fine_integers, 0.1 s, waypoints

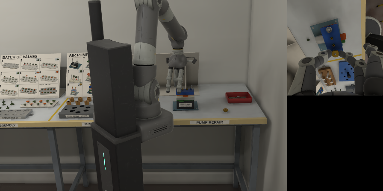R 434 220 941, -1 -1 -100, -83 -56 1, 19, tips 0 -22 175, 30 95 176, 0 21 178, -30 95 176. Base. Camera -698 -1167 1521, 51 79 -33, 83 -56 -5
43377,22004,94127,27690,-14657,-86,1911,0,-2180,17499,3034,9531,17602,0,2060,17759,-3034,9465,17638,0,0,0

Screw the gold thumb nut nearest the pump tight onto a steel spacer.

43284,22060,94227,27726,-14664,-108,2176,0,-2380,17499,3034,9550,17597,0,2260,17759,-3034,9533,17554,-4,0,-6
